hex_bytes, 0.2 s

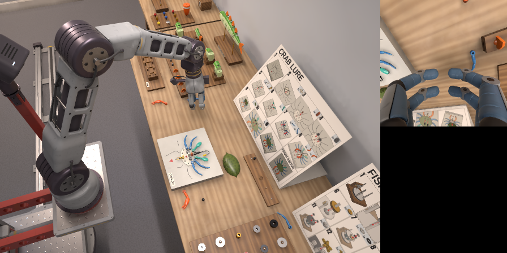R 39 876 727, 14 98 -13, 5 13 99, 16, tips 18 -16 131, 18 16 131, -18 16 130, -18 -16 131. Camera 929, 1 82 58, 100 -1 0

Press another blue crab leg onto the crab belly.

8079DE83C8197B7616DF4800800800800800800800800800800800800
